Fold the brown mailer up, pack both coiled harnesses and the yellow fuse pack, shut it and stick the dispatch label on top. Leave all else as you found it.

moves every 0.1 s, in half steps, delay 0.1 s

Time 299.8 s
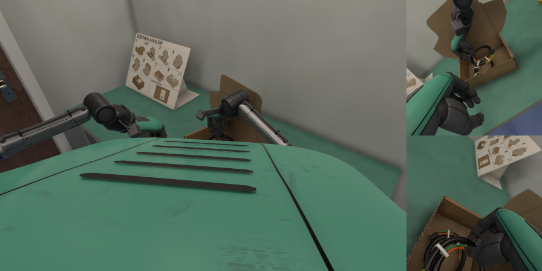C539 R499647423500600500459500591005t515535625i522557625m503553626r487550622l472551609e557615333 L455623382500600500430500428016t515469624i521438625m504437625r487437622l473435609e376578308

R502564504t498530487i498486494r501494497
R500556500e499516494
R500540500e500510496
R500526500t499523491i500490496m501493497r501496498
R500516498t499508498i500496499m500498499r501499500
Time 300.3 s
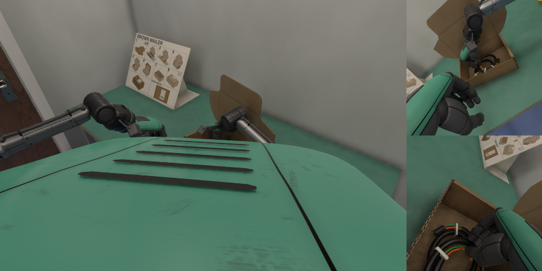C539 R499661424500600500459500591005t514535625i521556625m503553626r487550622l472551609e555620331 L455623382500600500430500428016t515469624i521438625m504437625r487437622l473435609e376578308

Rt500499500i501500500m500501500r500501500l500501500
Rt500499500i500501500m500502500r500502500l500502500
Rt500498500i500502500m500502500r500502500l500503500
Rt499498500i500503500m500503501r500503500l500503500
Rt500496499i500507500m500508500r500507500l500506500
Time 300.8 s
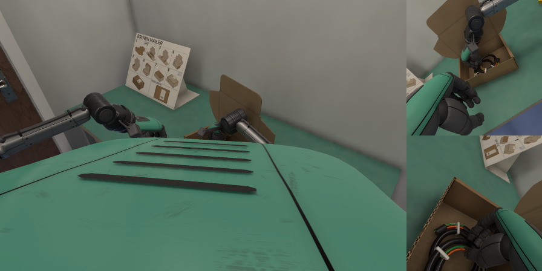C539 R499662424500600501459499591009t515532626i521558625m504554625r487552622l473554609e555620331 L455623382500600500430500428016t515469624i521438625m504437625r487437622l473435609e376578308

Rt500497499i500509500m500511500r500507499l500507500
Rt500500499i499509500m500511500r500508500l500506500
Ri499508501m501508501l500506500
Rt500502500
Ri500505502m500502501l500503500
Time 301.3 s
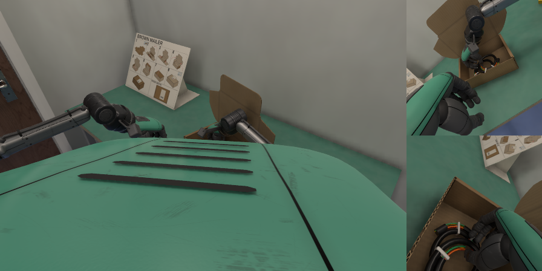C539 R499662424500600501459499591020t515530625i521566624m504565625r487562622l473563609e555621331 L455623382500600500430500428016t515469624i521438625m504437625r487437622l473435609e376578308

hold
Rm500499501r501501500
Rm500498500
R502500500i501502501m500497500
R502480500m500497500
R502452498
R502422484i500497500
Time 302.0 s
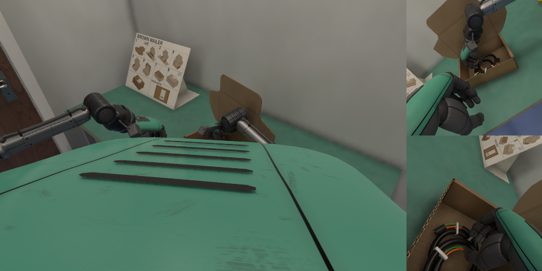C539 R499661424500600500459500591020t515531625i521569626m504564626r488563622l473565609e556620331 L455624382500600500430500428016t515469624i521438625m504437625r487437622l473435609e376578308

R506410464498498500500i500495499
R516408448498494500500i500494499
R530416435500492500500t500498500i500499500m500503500r500503500l500503500
R543428427498490500500t500492500i500506500m500508500r500508500l500508500e575496481
R550436421498486500500t500487500i500512500m500513500r500513500l500512500e575494477
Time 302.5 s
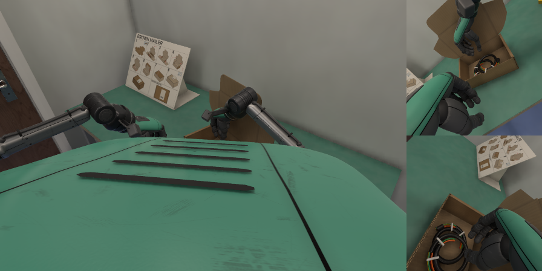C539 R504637412500600501455499590019t515530625i521565626m504564626r488565622l473566609e566617330 L455623382500600500430500428016t515469624i521438625m504437625r487437622l473435609e376578308

R552438420498484500500t500483500i500516500m500514500r500514500l500516500
R552438418498484500500t500482500i500517500m500516500r500513500l500518500
R552438418496484500500t500482500i500517500m500517500r500515500l500514499
R554438420496484500500r500513500
R558442420496484500500l500504498
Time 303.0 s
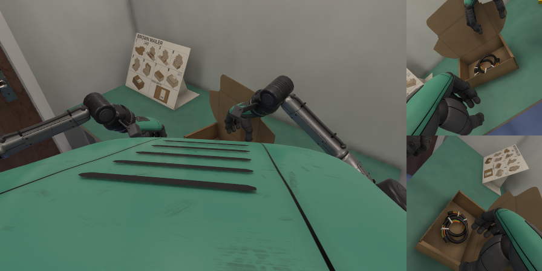C539 R518621391500600501444499583068t514505625i521589626m504588626r488587622l472590609e585616323 L455623382500600500430500428016t515469624i521438625m504437625r487437622l473435609e376578308

R562448421498484500500
R571462424498482500500
R583478431498482500500m500501500
R593500443496482500500
R598518453496480500500
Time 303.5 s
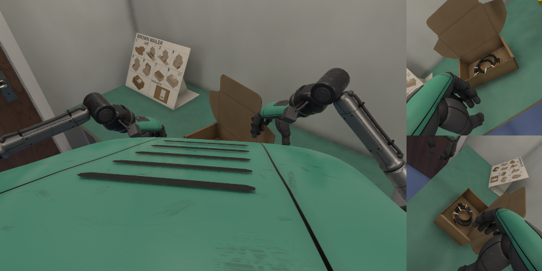C539 R537611373500600502432499573076t514501625i521592626m504592626r488592622l473590609e600615311 L455623382500600500430500428016t515469624i521438625m504437625r487437622l473435609e376578308

R601536466498482500500
R600548475498484500500
R599554481498484500500
R597554483498484500500
R597554483498486500500
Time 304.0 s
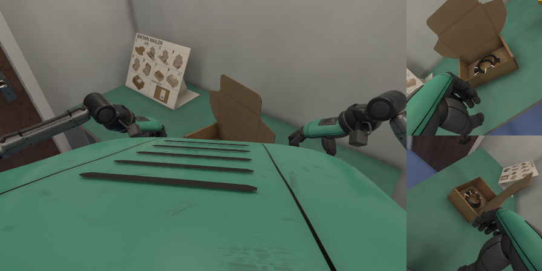C539 R560621366500600501422499563076t514501625i521592626m504592626r488592622l473590609e613617290 L455623382500600500430500428016t515469624i521438625m504437625r487437622l473435609e376578308

R597556481500486500500
R597556481500484500500
R597554483498484498500
R596554485498486498500
R588552484500486498500e507488475
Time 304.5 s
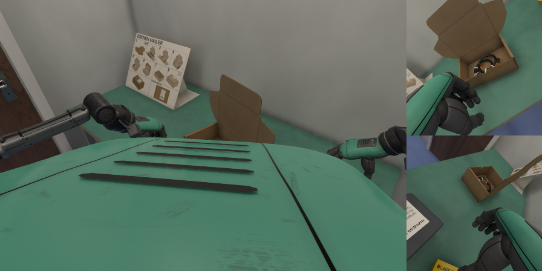C539 R588637361500600500414500551076t514501625i521592626m504592626r488592622l473590609e618615274 L455623382500600500430500428016t515469624i521438625m504437625r487437622l473435609e376578308

R556532488
R521510496
hold
hold
hold
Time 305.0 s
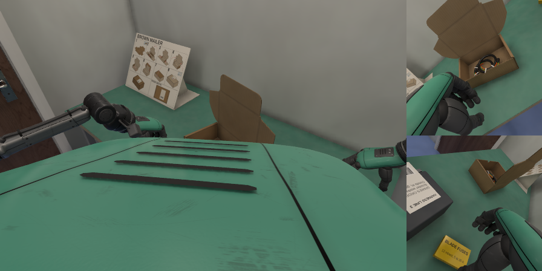C539 R598643360500600500411500546076t514501625i521592626m504592626r488592622l473590609e619614270 L455623382500600500430500428016t515469624i521438625m504437625r487437622l473435609e376578308

hold
R504540504
R507580509500502500500
R507590507
R505576505500502500500
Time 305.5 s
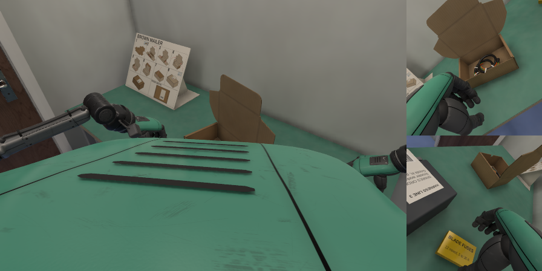C539 R599654361500600500412500547076t514501625i521592626m504592626r488592622l473590609e619616270 L455624382500600500430500428016t515469624i521438625m504437625r487437622l473435609e376578308

R502560502500502500500
R500544500
R500524500
hold
hold
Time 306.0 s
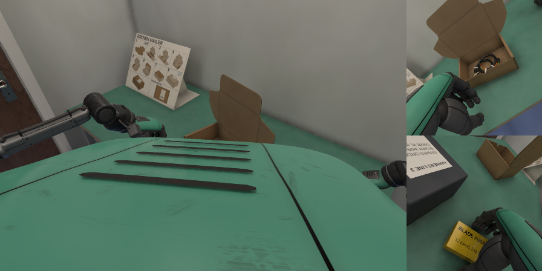C539 R600666361500600500412500548076t514501625i521592626m504592626r488592622l473590609e617621270 L455623382500600500430500428016t515469624i521438625m504437625r487437622l473435609e376578308

Ri500499500m500498500r500498500l499498501
Rt501506500i500493500m500492500r500492500l499492500
Rt501510500i500490500m500488500r500489500l500489500
Rt500510500i500490500m500488500r500488500l500490499
Rt500509500i500490500m500488500r500488500l500491500
Rt500509500i500489500m500489500r500489500l500495500
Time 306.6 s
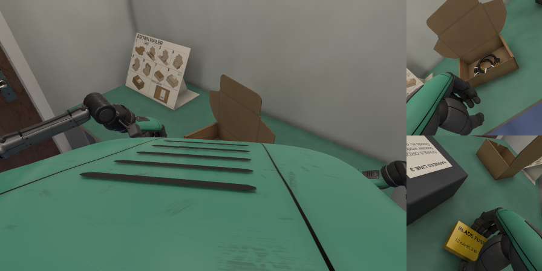C539 R600666361500600500412500548058t515509625i521583626m504581626r488582622l473579609e617621270 L455623382500600500430500428016t515469624i521438625m504437625r487437622l473435609e376578308

Rt500509500i500494500m500494500r500495500l500496500
Rt500497499m500501499r500501500
Rt500506499i499497499m500498499r500499499l500497500
Rt500513498i499493498m500495498r500498499
Rt501519498i499491498m500494499
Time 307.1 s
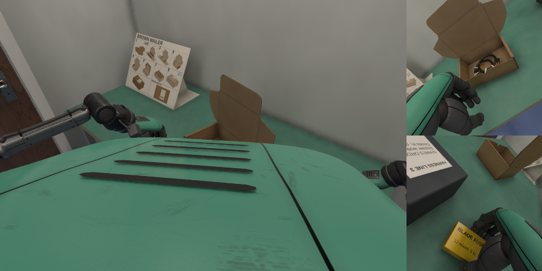C539 R600666361500600500412500548050t515510624i521575626m504575625r488575622l473573609e617621270 L455623382500600500430500428016t515469624i521438625m504437625r487437622l473435609e376578308

hold
Rt500519498i500490499m500493499r500498500l500498500
hold
hold
R500482500i500490498
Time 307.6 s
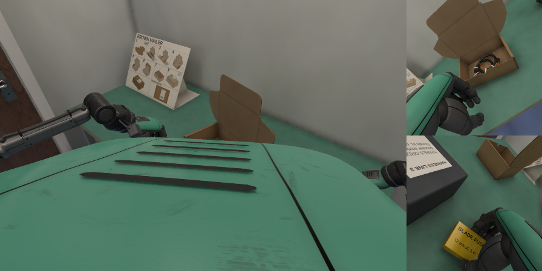C539 R600666361500600500412500548047t516512625i521574626m504574626r488574622l473570609e617621270 L455623382500600500430500428016t515469624i521438625m504437625r487437622l473435609e376578308

R500460500
R500430500
R494408499500502500500
R476400499500510500500e510464497
R456406497500520500500
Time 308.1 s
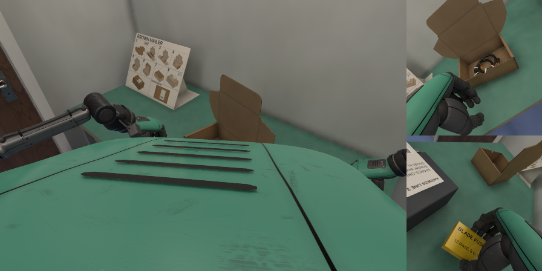C539 R600655361500600500412500548047t516512625i521574626m504574626r487574622l473569609e618617271 L455623382500600500430500428016t515469624i521438625m504437625r487437622l473435609e376578308

R436418496500528500500
R420432497500534502500
R414442498500538502500
R412444498500540500500
R412444498500540500500
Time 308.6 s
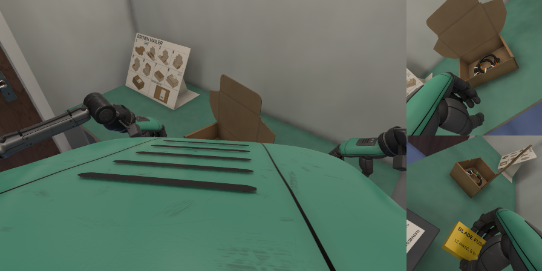C539 R582632361500600500428500569047t516512625i521574626m504574626r487574622l473569609e620609269 L455624382500600500430500428016t515469624i521438625m504437625r487437622l473435609e376578308

R418448498502536502500
R448468500502522502500t499519497r500498500
hold
R498498500500502502500
hold
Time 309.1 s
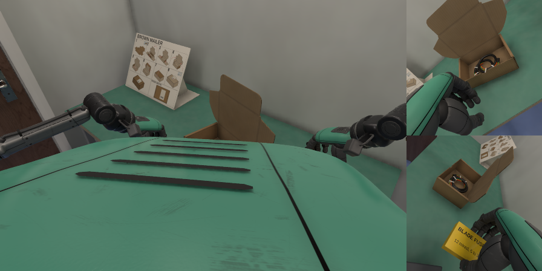C539 R566622360500600500447500585047t515512625i521574626m504574626r487574622l473569609e619611276 L455624382500600500430500428016t515469624i521438625m504437625r487437622l473435609e376578308

hold
hold
B501504497
B502511490
B503519483
L494502501500500500500 B505526476
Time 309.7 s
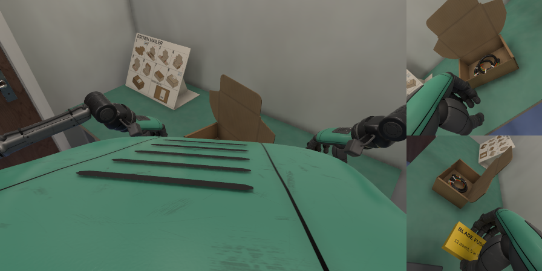C539 R566622360499600501448499585047t515512624i521574626m504574626r487574622l473569609e617611275 L456623382500600500430500429016t515469624i521438625m504437625r487437622l473435609e374578310

B506533469
L498500502 B508540463
B510547457
B511553451
B512558446
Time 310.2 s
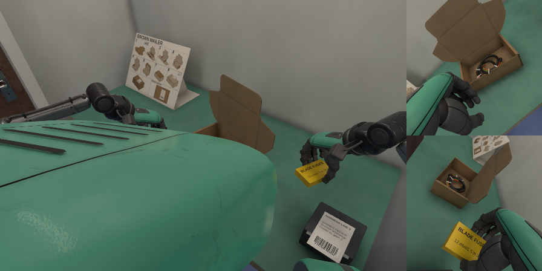C539 R560622356499600501459499591047t515512624i521574626m504574626r487574622l473569609e601611266 L453623392500600500422500438016t515469624i521438625m504437625r487437622l473435609e364578329

B513562443
B515566439
B515569436
B516571435
Rm500493498r500497499 B516571434
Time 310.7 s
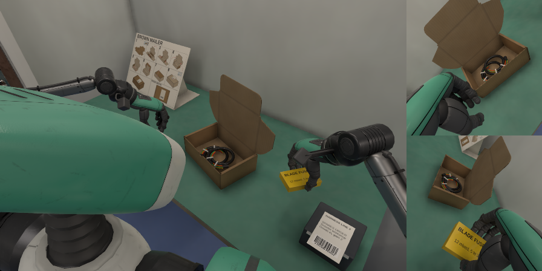C539 R549622352500600501479499598047t515512624i521574626m504574626r487574622l473569609e570611254 L452623410500600500410500456016t515469624i521438625m504437625r487437622l473435609e352578367

B517571433
B516571434
B515570436
B515567438
B514564441
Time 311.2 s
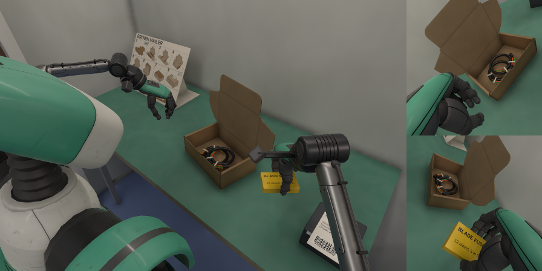C539 R536622350500600501503499600047t515512624i521574625m504574626r487574621l473569609e533611250 L456623429500600500402500479016t515469624i521438625m504437625r487437622l473435609e349578412

B513560445
B512555449
B511549454
B508543460
B507536467
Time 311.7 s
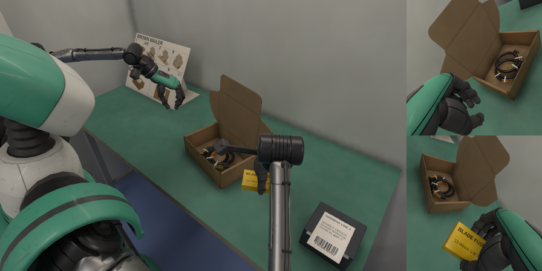C539 R525622351500600500523500597047t515512624i521574625m504574626r487574621l473569609e503611253 L462624445500600500400500499016t515469624i521438625m504437625r487437622l473435609e354578449

B506529473
B504522480
B502515487
R500500496 B501507494
hold
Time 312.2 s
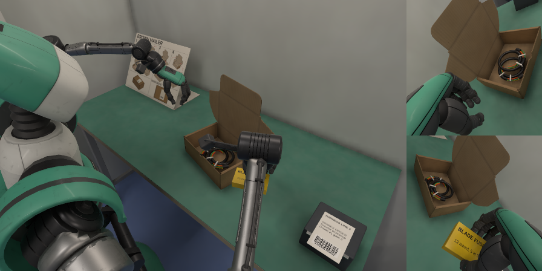C539 R520622352500600500532500595047t515512624i521574625m504574626r487574621l473569609e489611257 L466624451500600500400500508016t515469624i521438625m504437625r487437622l473435609e359578465

hold
hold
hold
hold
R492510537500486500500
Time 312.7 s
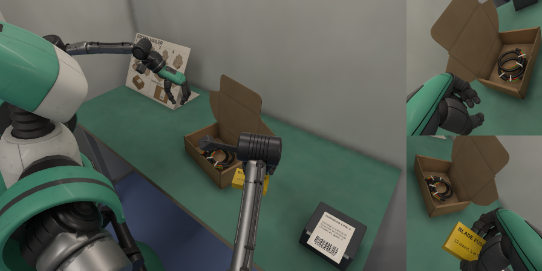C539 R520622352500600501532499595047t515512624i521574625m504574626r487574621l473569609e489611257 L467623451500600500400500508016t515469624i521438625m504437625r487437622l473435609e359578465

R483522575500472500500
R479526594500466500500
R479526594500466500500
R477524592500466500500
R475524592500466498500
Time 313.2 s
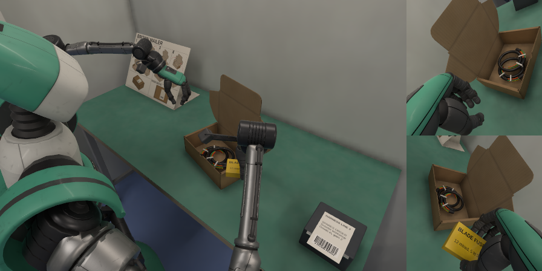C539 R516627369500600500510500599047t515512624i521574625m503574626r487574621l473569609e496620275 L467624451500600500400500508016t515469624i521438625m504437625r487437622l473435609e359578465

R477524592500466498500
R479526592500466500500
R479526592502466500500
R479526592502466500500m501492498
R479524590502466500500
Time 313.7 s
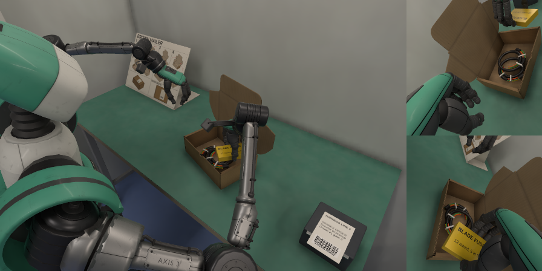C539 R511633391500600499482501598047t515512624i521574625m503574626r487574621l473569609e501625299 L467623451500600500400500508016t515469624i521438625m504437625r487437622l473435609e359578465

R480522584502468500500
R486514553502480498500
R496504520
hold
hold
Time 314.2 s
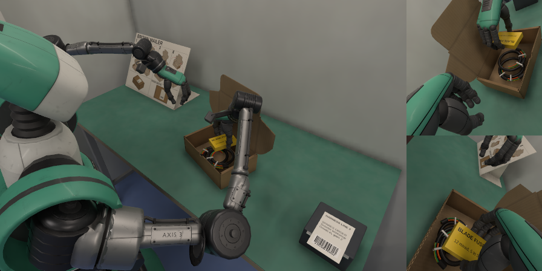C539 R506639411500600499458501591047t515512624i521574625m504574626r487574621l473569609e500624316 L467624451500600500400500508016t515469624i521438625m504437625r487437622l473435609e359578465

R500500498
hold
hold
R500500498
hold
hold
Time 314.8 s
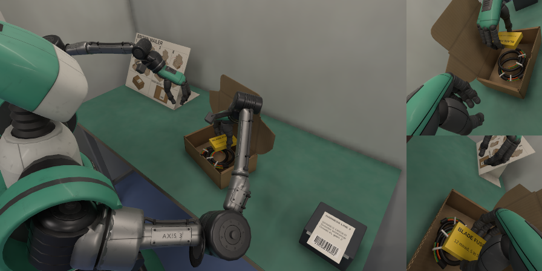C539 R506639410500600500458500591047t515512624i521574625m504574626r487574621l473569609e500624316 L466623451500600500400500508016t515469624i521438625m504437625r487437622l473435609e359578465

hold
R489520523
R479544542
R482560536
R492560519
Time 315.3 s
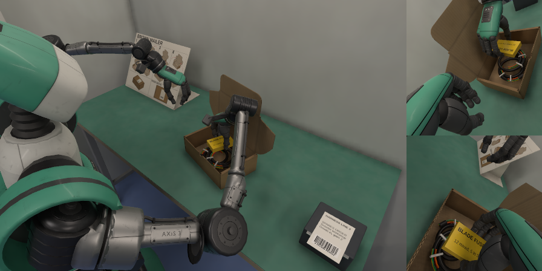C539 R504643414500600500458500591047t515512624i521574625m504574626r487574621l473569609e498626318 L466623451500600500400500508016t515469624i521438625m504437625r487437622l473435609e359578465

R497558506500500500500
R500548500
R500536498
R500526498t500514499i500494499m500494498r500498500e499504492
Rt500505500i500498500m500498500r500499500
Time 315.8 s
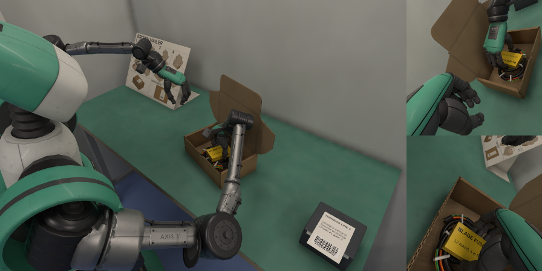C539 R503658417500600500458500591047t515512624i521574625m504574626r487574621l473569609e496631318 L467623451500600500400500508016t515469624i521438625m504437625r487437622l473435609e359578465

R500506498t500499500i500501500m500501500r500501500l500501500
Rt500499500i500502500m500502500r500502500l500502500
Rt500499500i500502500m500502500r500503500l500503500
Rt500498500i500503500m500503500r500503500l500503500
Rt500495500i500508500m500508500r500507500l500507500
Rt500497500i500510500m500510500r500507500l500511500
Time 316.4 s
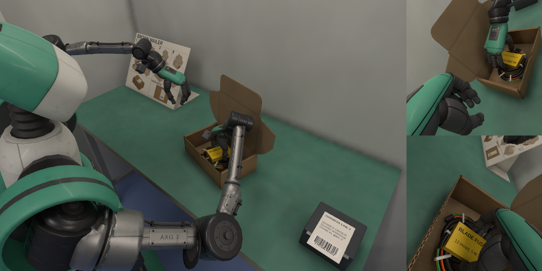C539 R503658417500600500458500591051t515509624i521575625m504575625r487576622l473572609e496631318 L466623451500600500400500508016t515469624i521438625m504437625r487437622l473435609e359578465

Rt500501500i500510500m500510500r500506500l500512500
Rt500504500i500507500m500507500
Rm500505500
hold
Rt500502500
